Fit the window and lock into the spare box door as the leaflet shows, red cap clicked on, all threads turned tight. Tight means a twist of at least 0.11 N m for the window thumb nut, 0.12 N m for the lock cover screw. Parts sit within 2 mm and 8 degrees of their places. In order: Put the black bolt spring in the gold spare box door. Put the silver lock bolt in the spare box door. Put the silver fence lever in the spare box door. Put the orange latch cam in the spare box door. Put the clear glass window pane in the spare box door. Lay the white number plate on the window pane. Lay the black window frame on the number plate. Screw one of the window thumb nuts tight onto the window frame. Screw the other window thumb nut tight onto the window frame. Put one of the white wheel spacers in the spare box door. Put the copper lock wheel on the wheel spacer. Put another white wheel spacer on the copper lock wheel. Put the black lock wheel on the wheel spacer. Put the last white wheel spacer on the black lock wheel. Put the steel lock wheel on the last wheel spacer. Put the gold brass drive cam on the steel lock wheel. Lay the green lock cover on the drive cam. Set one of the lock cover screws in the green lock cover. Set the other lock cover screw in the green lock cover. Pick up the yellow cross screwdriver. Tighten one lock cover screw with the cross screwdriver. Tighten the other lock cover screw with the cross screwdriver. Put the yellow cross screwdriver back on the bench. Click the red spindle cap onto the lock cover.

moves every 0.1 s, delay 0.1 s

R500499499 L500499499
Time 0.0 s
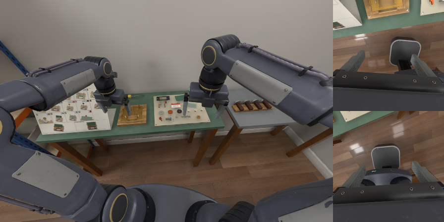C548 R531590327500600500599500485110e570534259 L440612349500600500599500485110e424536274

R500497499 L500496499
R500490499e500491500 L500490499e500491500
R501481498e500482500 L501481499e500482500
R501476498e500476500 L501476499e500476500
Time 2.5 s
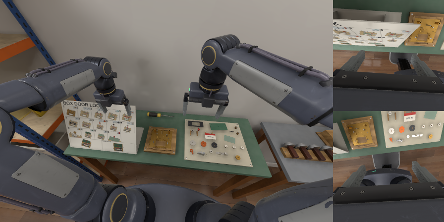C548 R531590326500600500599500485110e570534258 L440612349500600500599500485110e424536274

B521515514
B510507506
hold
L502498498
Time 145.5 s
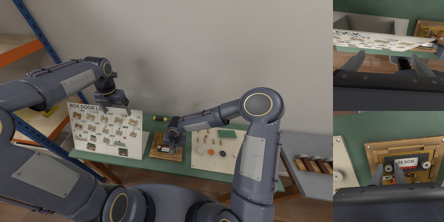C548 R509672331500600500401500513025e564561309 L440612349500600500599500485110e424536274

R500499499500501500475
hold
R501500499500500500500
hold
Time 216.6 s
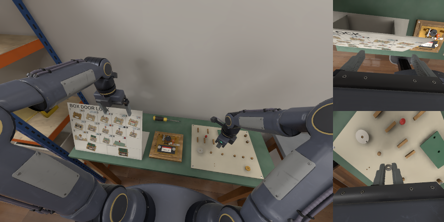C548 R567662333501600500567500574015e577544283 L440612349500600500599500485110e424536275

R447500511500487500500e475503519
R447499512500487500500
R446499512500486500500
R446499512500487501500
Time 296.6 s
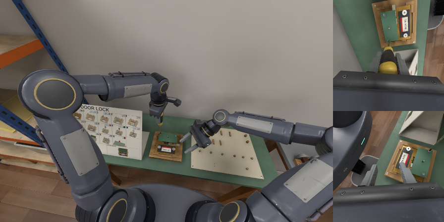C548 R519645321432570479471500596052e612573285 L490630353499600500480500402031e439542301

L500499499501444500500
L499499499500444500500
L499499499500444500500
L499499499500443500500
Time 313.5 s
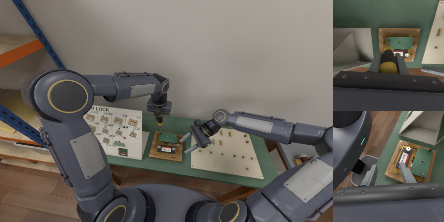C548 R519645321432570479471500596052e612573285 L490632353499600500594501467031e446539298

L499503498499555500500
L500502498499555500500
L499501498499555500500
L499501498499556500500
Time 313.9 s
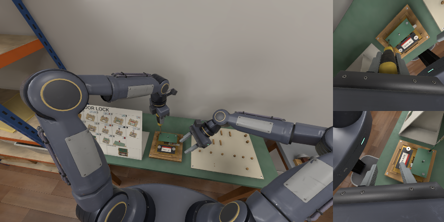C548 R519645321432570479471500596052e612573285 L490632353499600501535501406031e441541300

L499502498499555500500
L500502498499556500500
L500502498499555500500
L499501498499555500500
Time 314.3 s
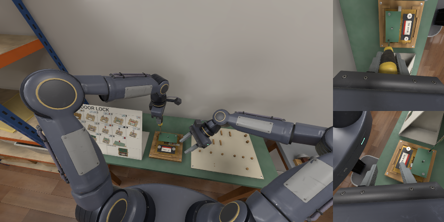C548 R519645321432570479471500596052e612573285 L490632353499600501459501409031e438543303

L499502498499555500500
L499502498499556500500
L500502498499555500500
L499501498499552500500
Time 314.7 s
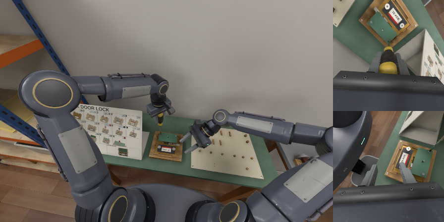C548 R519645321432570479471500596052e612573285 L490632353500600501407500464031e434545305

L499501498499533500500
hold
L500501498499503500500
hold
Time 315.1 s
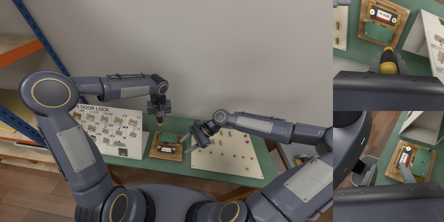C548 R519645321432570479471500596052e612573285 L490632353500600501400500492031e433546306

hold
L499498498
L499496498499496499500
L499495499500478499500
L500496499500458500500
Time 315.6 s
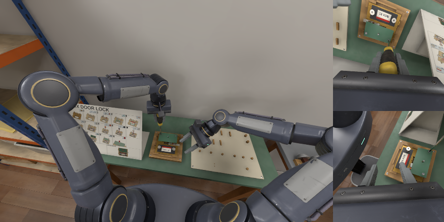C548 R519645321432570479471500596052e612573285 L490632353500600501400501491031e432546305

L500498499500446500500
L500499499500443500500
L499499499500444500500
L500499499500444500500
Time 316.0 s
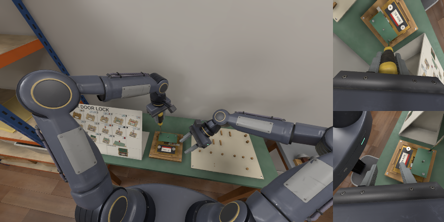C548 R519645321432570479471500596052e612573285 L490631353500600501428501430031e435544303

L500499499500443500500
L500499499500443500500
L499499499500443500500
L499499499500443500500
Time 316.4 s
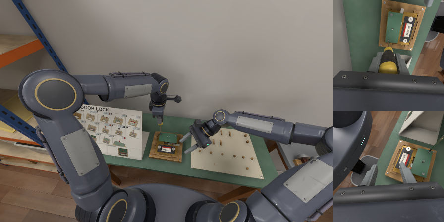C548 R519645321432570479471500596052e612573285 L490631353500600501510501400031e440541300

L499499499500444500500
L499499499500444500500
L499499499500445500500
L500500499500445500500
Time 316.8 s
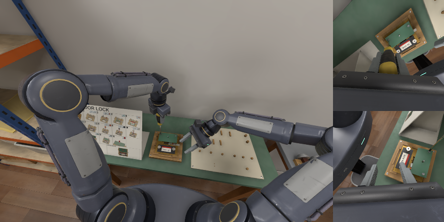C548 R519645321432570479471500596052e612573285 L490631353499600500572500431031e443540299

L500500499500443500500
L499499499500444500500
L499499499500444500500
L500499498500444500500
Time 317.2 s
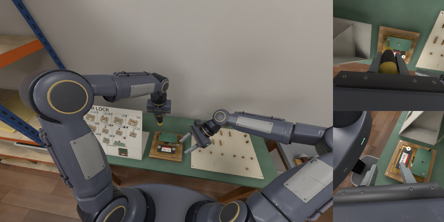C548 R519645321432570479471500596052e612573285 L490631353499600499599501512031e447539296

L500499498500444500500
L500499499500444500500
L499500499500444500500
L499500499500443500500
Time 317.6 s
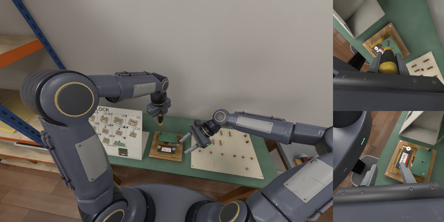C548 R519645321432570479471500596052e612573285 L490631353500600499560501580031e452537294

L499499499500445500500
L500499499501448500500
L500499499501465500500
L499499499500487500500e500501501
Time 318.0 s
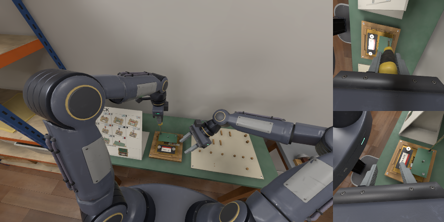C548 R519645321432570479471500596052e612573285 L490631353501600500489500599031e456537291

L499499499
hold
hold
hold
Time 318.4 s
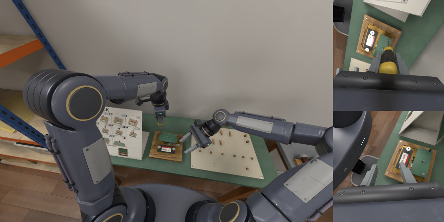C548 R519645321432570479471500596052e612573285 L490631353501600499484501599031e455537292

L499500499
L499502499
L499504499500501500500
L499504499500507500500
L499504499500517500500
